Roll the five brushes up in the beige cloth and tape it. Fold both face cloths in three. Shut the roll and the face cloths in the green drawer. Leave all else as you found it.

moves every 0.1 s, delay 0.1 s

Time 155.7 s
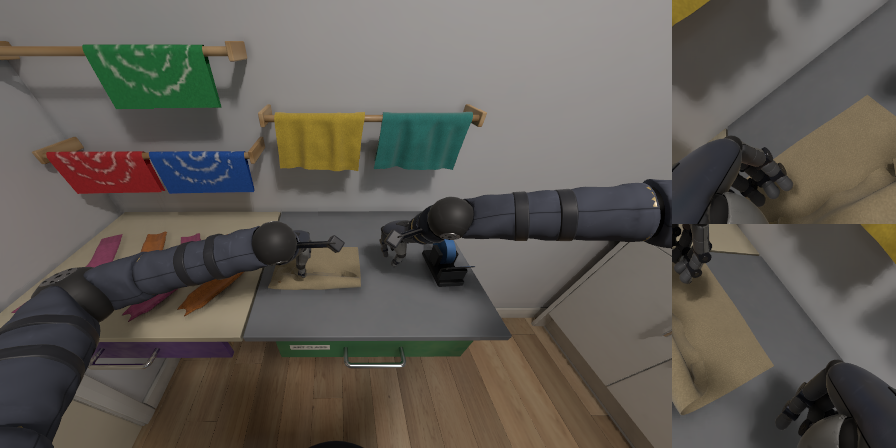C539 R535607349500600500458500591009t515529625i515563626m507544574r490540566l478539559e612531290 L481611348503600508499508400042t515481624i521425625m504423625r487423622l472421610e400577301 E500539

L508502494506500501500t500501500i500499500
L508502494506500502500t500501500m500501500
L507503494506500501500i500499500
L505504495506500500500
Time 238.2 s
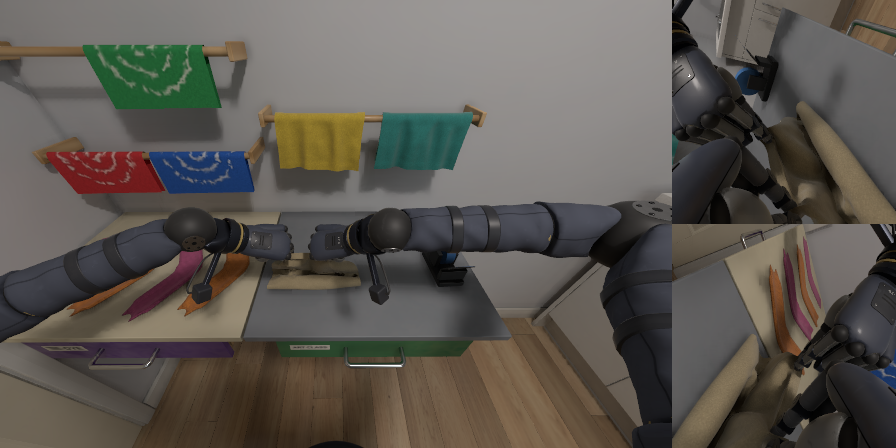C539 R495602342497581559400498499000t514538625i517552626m506545563r490543556l478542551e599552305 L468602343502581559400501502000t515460625i516446626m507455563r490457556l478458551e375571277 E500539

R500513479508500500500 L500513479508500500500
R500515481508500500500 L500515480508500500500
R500517483507500500500 L501517483507500500500
R501518486505500499500 L501518485505500500500
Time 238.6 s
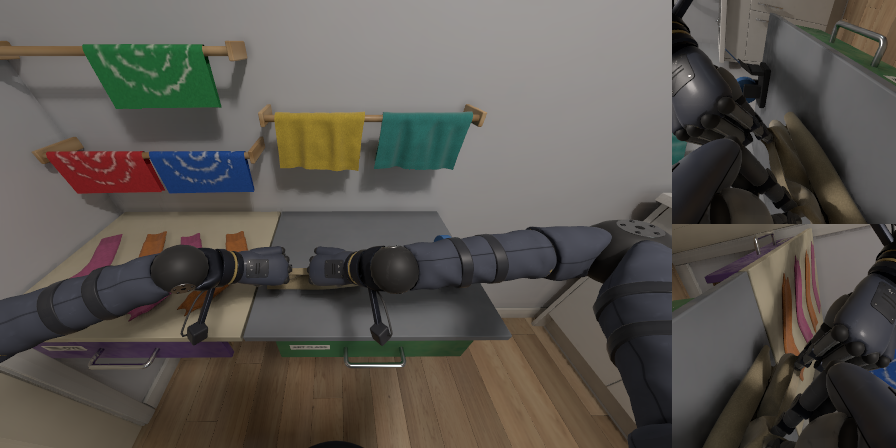C539 R495607334497573568400498498000t514538625i517552626m506545563r490543556l478542551e600561304 L468607334502573568400501502000t515460625i516446626m507455563r490457556l478458551e371574269 E500539

R501519489503500499500 L500519488
R500518491 L500518491501500500500
R499514494 L500514494
R500509496 L500509496
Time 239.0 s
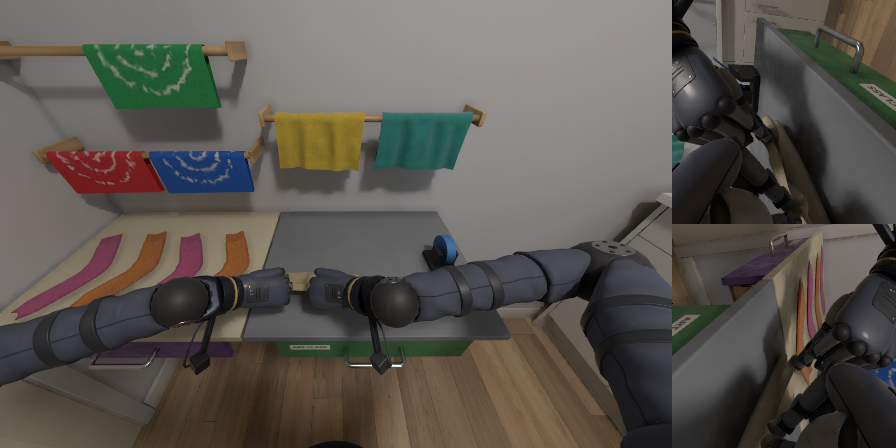C539 R495615329498571571400498498000t514538625i517552626m506545563r490543556l478542551e599568303 L468615329502571571400501502000t515460625i516446626m507455563r490457556l478458551e370577266 E500539

R500504498
hold
hold
hold
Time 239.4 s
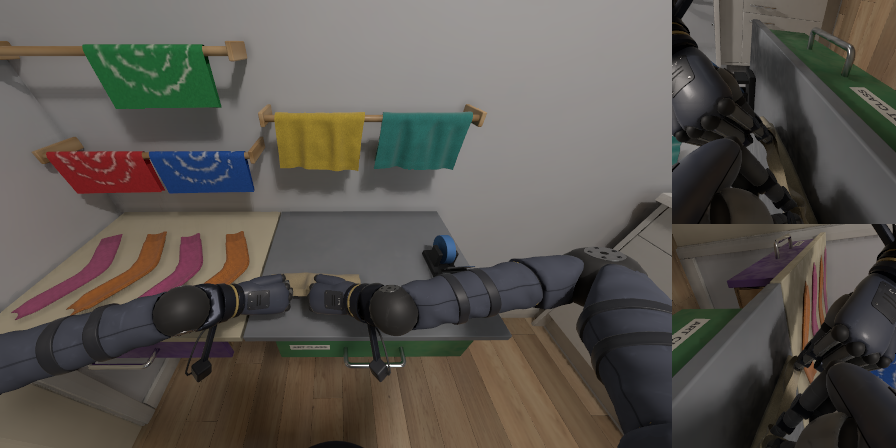C539 R495616329498571571400498498000t514538625i517552626m506545563r490543556l478542551e599569303 L468616329502571571400501502000t515460625i516446626m507455563r490457556l478458551e370577265 E500539

L500500500
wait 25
L500500500
hold
hold
hold
hold
hold
hold
hold
hold
hold
hold
hold
hold
hold
hold
hold
hold
hold
hold
hold
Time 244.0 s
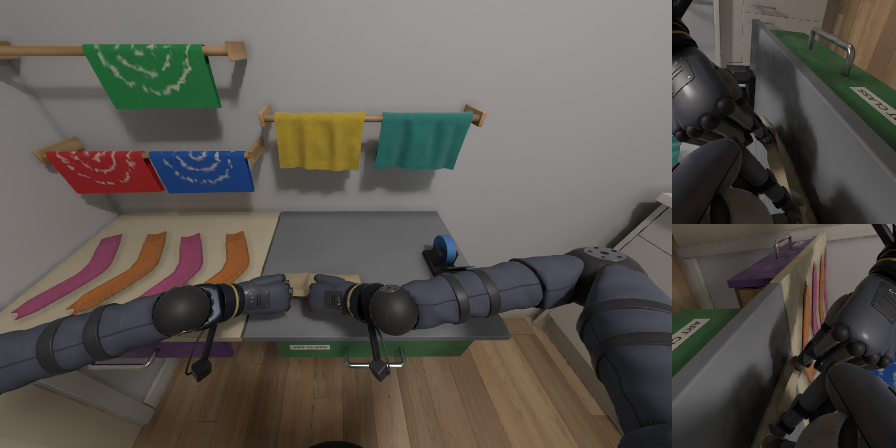C539 R495616329498571571400498498000t514538625i517552626m506545563r490543556l478542551e599569303 L468617329502571571400501502000t515460625i516446626m507455563r490457556l478458551e370577265 E500539

hold
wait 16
R500502499502500501500 L500502499501500500500
R500504497503500501500 L500504497503500500500
R501508495505500500500 L500508495505500500500
